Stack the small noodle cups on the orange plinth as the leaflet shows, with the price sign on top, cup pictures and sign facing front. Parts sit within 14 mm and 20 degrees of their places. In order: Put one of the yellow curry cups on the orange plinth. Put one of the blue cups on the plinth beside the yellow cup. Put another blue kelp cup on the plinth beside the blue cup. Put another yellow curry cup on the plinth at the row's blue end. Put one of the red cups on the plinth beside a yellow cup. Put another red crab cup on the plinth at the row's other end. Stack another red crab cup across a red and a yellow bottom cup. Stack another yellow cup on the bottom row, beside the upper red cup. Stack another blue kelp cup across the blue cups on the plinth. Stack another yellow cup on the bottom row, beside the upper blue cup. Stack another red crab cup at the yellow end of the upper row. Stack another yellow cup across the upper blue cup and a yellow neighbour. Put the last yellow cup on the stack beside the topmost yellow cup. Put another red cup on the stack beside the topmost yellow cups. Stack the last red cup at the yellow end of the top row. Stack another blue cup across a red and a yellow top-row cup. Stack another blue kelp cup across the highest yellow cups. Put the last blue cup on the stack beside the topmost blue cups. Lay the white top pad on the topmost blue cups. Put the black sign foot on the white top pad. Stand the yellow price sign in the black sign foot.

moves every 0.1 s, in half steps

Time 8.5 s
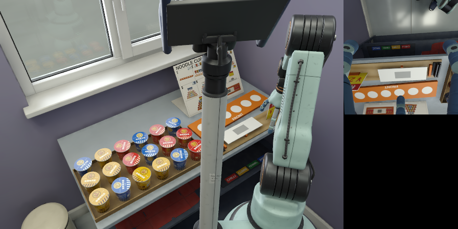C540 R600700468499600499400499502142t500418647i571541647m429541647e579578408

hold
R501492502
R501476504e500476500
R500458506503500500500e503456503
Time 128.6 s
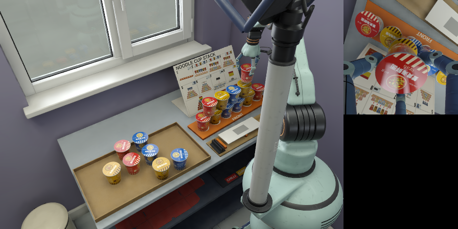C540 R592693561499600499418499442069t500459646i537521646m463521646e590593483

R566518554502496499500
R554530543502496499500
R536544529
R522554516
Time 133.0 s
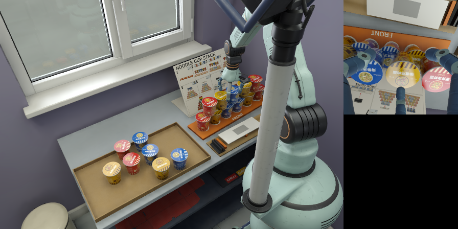C540 R559706524501600500402501480091t500446646i547527646m454527646e574580469

R409500412498532501500
R411500411500532503500
R411502411500534503500
R411504413498534501500
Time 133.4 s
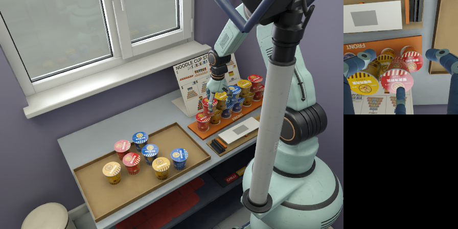C540 R539706504500600501400500505091t500446646i547527646m454527646e565574459

R409510412497532503500
R411516413497532503500
R412522415498532501500
R412526412498530501500
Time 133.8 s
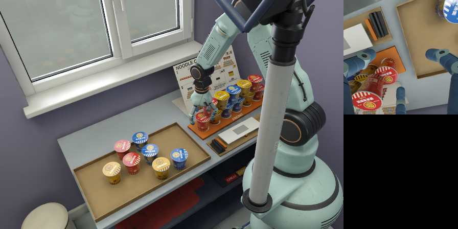C540 R520710485501600501404501530091t500446646i547527646m454527646e554574451

R412530412500528503500
R412534415498528504500
R413536416497528503500
R412536415498526501500
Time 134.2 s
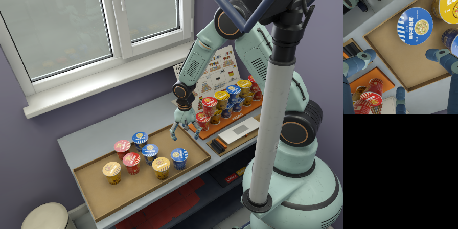C540 R502718466501600500413500549091t500446646i547527646m454527646e541579445

R412534415498522501500
R412534415498520501500
R419532422498518501500
R426530432498516504500
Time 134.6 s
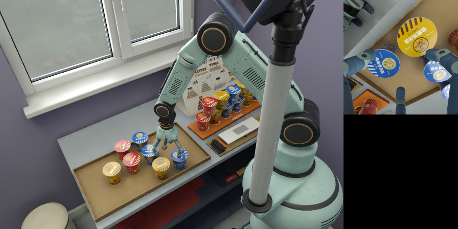C540 R484725448501600501422500562091t500446646i547527646m454527646e527586436

R442522447498510504500
R460516463498506501500
R480508480
hold
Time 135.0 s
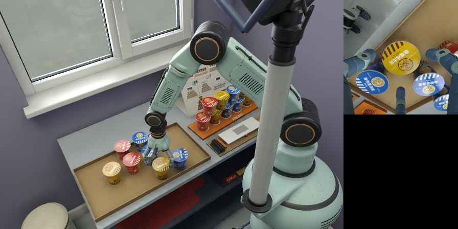C540 R476727441500600500424500565091t500446646i547527646m454527646e521591431

hold
hold
R498522501
R498542501
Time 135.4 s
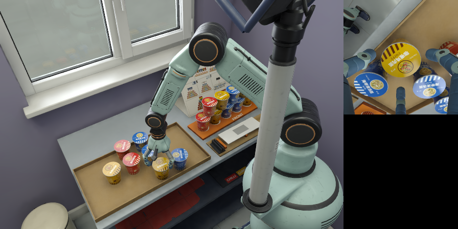C540 R476731441500600500424500565091t500446646i547527646m454527646e520592432

R498546501
R500540500
R502532499
R500522500
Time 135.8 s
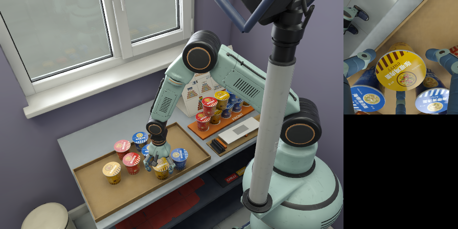C540 R476739441500600500424500565091t500446646i547527646m454527646e516598433

R500512500
hold
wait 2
Rt500505500i495497500m505497500
hold
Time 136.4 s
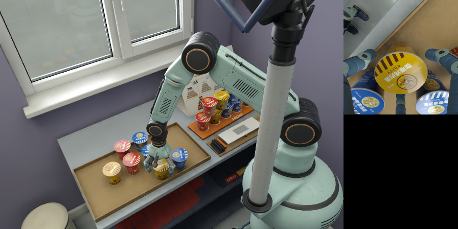C540 R476740441500600500424500565090t500447647i546526646m454526646e515599433

Rt500505500
Rt500505500i495498500m504497500
Rt500505500i495498500m504497500
Rt500505500i495498500m504498500
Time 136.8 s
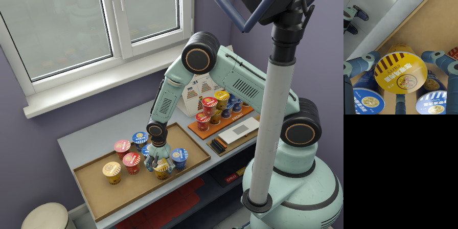C540 R476740441500600500424500565075t500455647i539523646m460522646e515599433

Rt500505500i496497500m504498500
Rt500505500i496497500m504498500
Rt500501500i499499500m501500500
Rt500504499i494497499m506497499
Rt500508498i489494498m511494498
Rt500511498i486492497m514492497
R500484500t500510498
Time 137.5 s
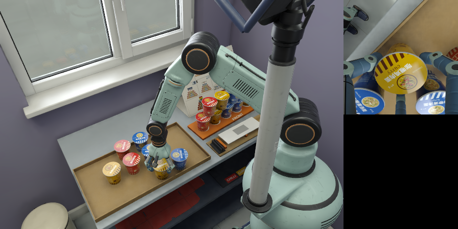C540 R476739441500600500424500565069t500458646i537522646m463521646e515599433

R500456500
R501430502
R501416502
R507418508
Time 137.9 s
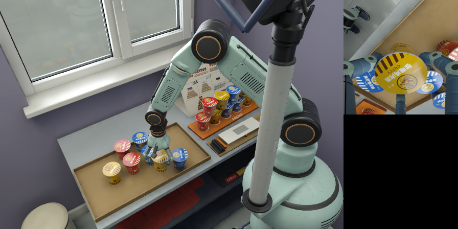C540 R476724441500600500424500565069t500458646i537522646m463521646e522590431

R517432520
R532446536
R548452554
R562458571502498499500
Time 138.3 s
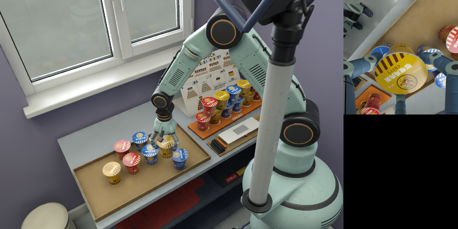C540 R485712451499600500424500565069t500458646i537522646m463521646e533580433

R571464581502496499500
R578466589
R583466595502496499500
R585468596502496499500
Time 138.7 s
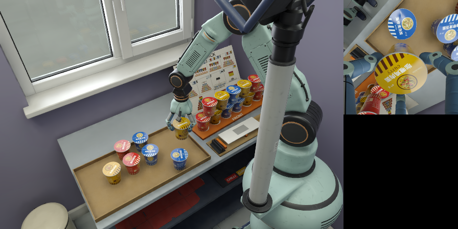C540 R502704471499600500422499563069t500458646i536522646m463521646e546573440

R583468597500496497500
R583466597500496497500
R585466596502496499500
R586470598502494499500
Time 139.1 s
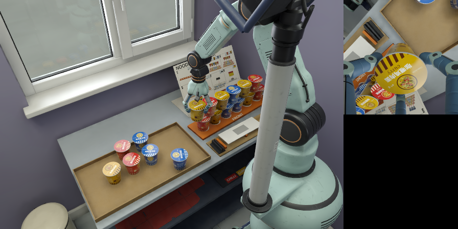C540 R521697492499600500420499560069t500458646i536522646m463521646e558570446

R585474596
R584478599502496499500
R584484599502496496500
R587488599502496496500
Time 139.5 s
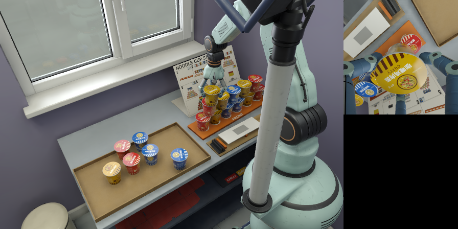C540 R539692513500600499418500557069t500458646i536522646m463521646e566571454

R586490600502496499500
R584492599502496499500
R578496589
R565496574502498499500
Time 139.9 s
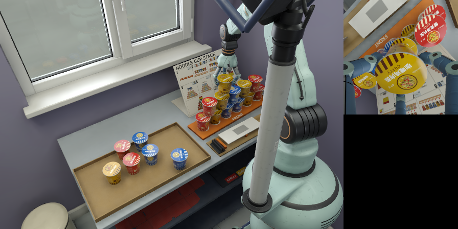C540 R557691534499600499417500555069t500458646i536522646m463521646e573576464

R547496557
R528498534
R512500514
hold
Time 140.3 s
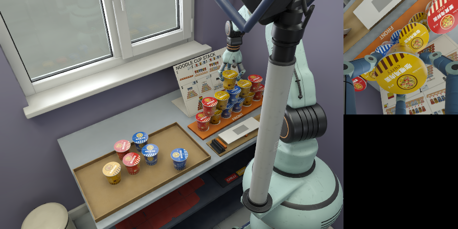C540 R562690540500600500416500555069t500458646i536522646m463521646e576579469

hold
hold
hold
R497518500
R494536500
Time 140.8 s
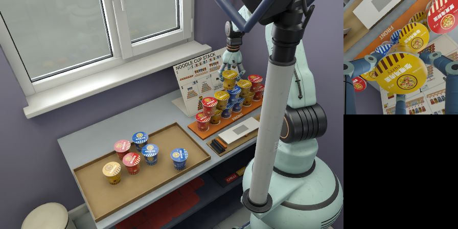C540 R562691540500600500416500555069t500458646i536522646m463521646e576580469

R496538501
R500528500
R500518500
R500510500
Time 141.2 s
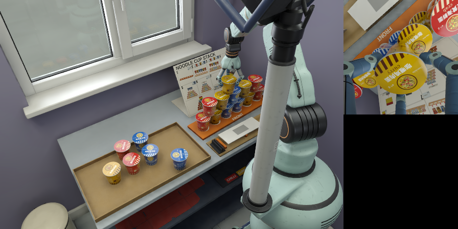C540 R562698540500600500416500555069t500458646i536522646m463521646e575582472

R500504500
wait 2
R500502500t500505499i494496499m506496499
Rt500499500i499500500m501500500
Rt500498500i502501500m498501500
Rt500496500i504502500m497502500
Rt500490500i509505500m491505500
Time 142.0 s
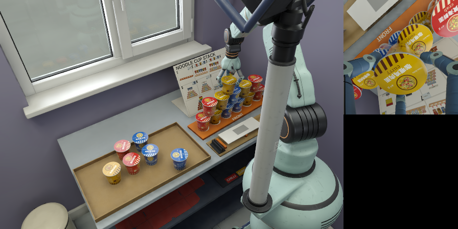C540 R562699540500600500416500555073t500456646i538522646m461522646e575583472

Rt500490500i509505500m491506500
Rt500493500i506503500m494504500
hold
hold
hold
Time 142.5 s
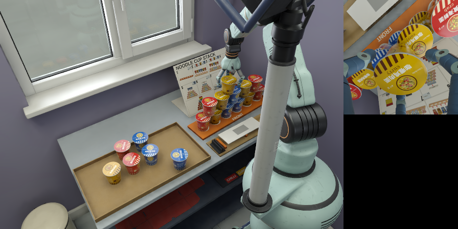C540 R562699540500600500416500555091t500446646i546527646m454527646e575583472

R499486498
R497462497
R489448491
R473452481
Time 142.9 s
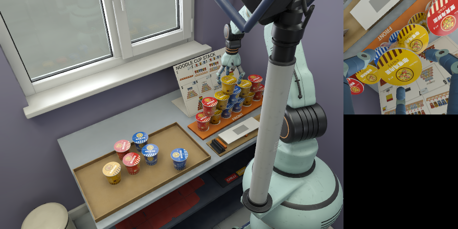C540 R561692539500600500416500555091t500446646i546527646m454527646e575579469

R455466467500502500500
R436482455
R420496442500504500500
R407508430500506500500
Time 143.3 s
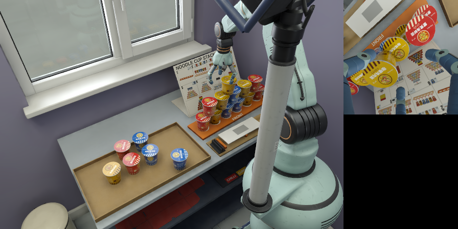C540 R547687529500600501417500557091t500446646i546527646m454527646e570575461

R399518424498506501500
R396524424498506501500
R397530425498508501500
R400534426498508501500
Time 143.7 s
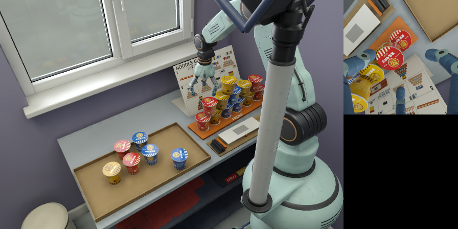C540 R525692512501600501421500561091t500446646i546526646m454527646e560574456

R399534424498508501500
R399534424498508501500
R398534427500508503500
R398536427500508503500
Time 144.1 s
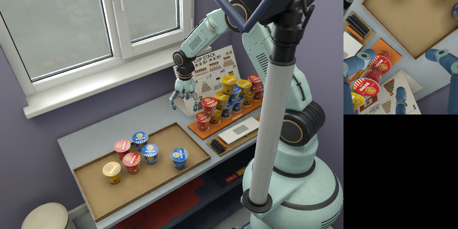C540 R503700496501600501425500566091t500446646i546526646m454527646e548578451

R397536425498508501500
R397536425498508501500
R400536426500510503500
R400536426500510503500
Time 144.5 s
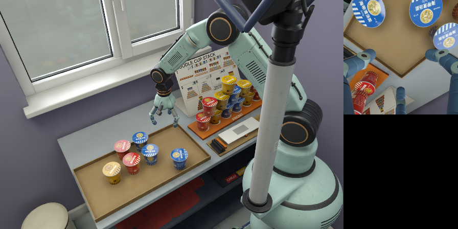C540 R480708479501600501429500571091t500446646i546526646m454527646e534585446

R398534427498508504500
R398534427497508503500
R398536427498508501500
R397536425500506503500
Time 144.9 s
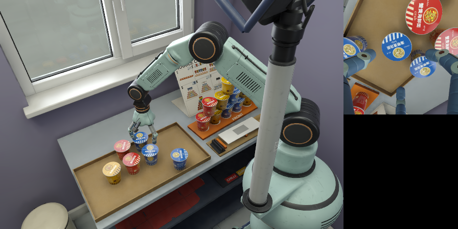C540 R458716462501600500434501575091t500446646i546526646m454527646e519596439

R397536425500506503500
R398536427500506503500
R402534431500506503500
R409532436498506501500
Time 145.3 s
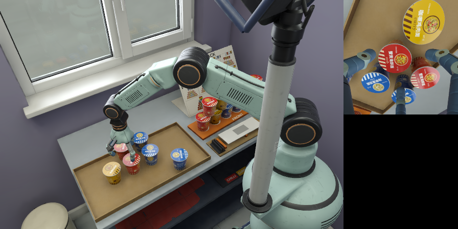C540 R436723446500600500438500578091t500446646i546526646m454527646e507613431

R424528444
R443520459500502503500
R466512477
hold
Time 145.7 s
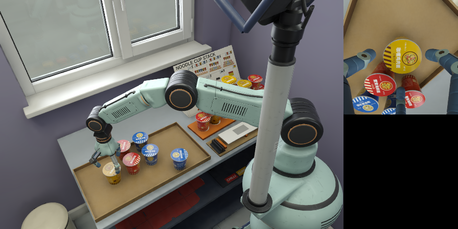C540 R423728436500600500439500580091t500446646i546526646m454527646e501628425

R497502500
hold
R500500500500500500500
hold
hold
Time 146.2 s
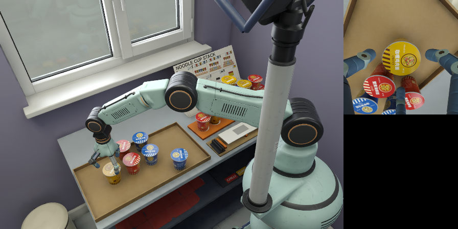C540 R423728436500600500439500580091t500446646i546526646m454527646e500628425

R498520501
R498540501
R498544501
R500538500
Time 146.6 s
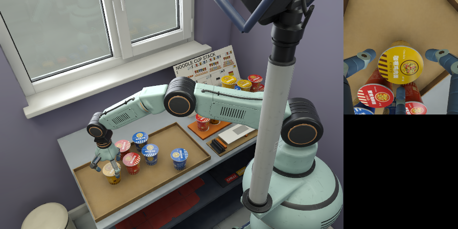C540 R422736436500600500439500580091t500446646i546526646m454527646e499633425

R500532500
R500522500
R500512500
R500504500
